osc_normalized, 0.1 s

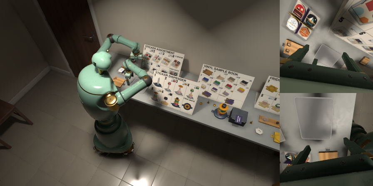R 347 81 106, 0 0 -100, -66 -75 0, 110. L 476 186 182, 1 2 -100, 80 -60 0, 110. Base. Camera 1 -1126 1455, 21 59 -78, 91 -42 -7

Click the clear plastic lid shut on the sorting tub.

[-0.016, 0.008, -0.047, -0.002, 0.000, 0.037, -1.00, 0.038, -0.132, -0.078, 0.003, 0.003, -0.152, -1.00, 0.000, 0.000, 0.000]
